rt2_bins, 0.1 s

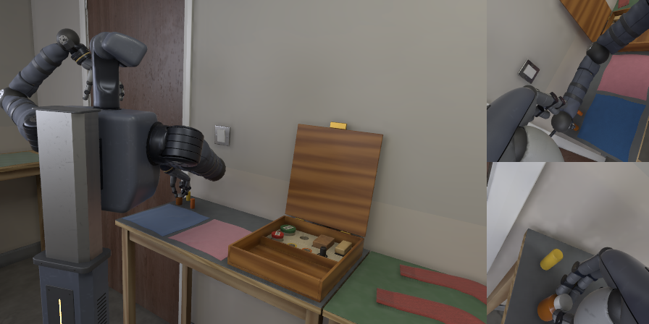R 593 2 50, 0 0 -100, 75 -67 0, 14, tips 15 32 124, 24 61 125, 6 60 125, -10 41 57, -21 40 52. L 300 181 483, -1 -4 -100, -47 88 -3, 96, tips 15 12 123, 21 -106 124, 4 -106 125, -13 -107 122, -28 -104 102. Base. Camera -856 -607 564, 95 21 -22, 23 -97 6

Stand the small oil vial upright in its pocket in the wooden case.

0 128 128 132 128 128 128 255 128 128 128 128 128 128 128 128 128 128 128 128 128 128 128 128 128 128 128 128 128 0 128 128 128 128 128 128 128 128 128 128 128 128 128 128 128 128 128 128
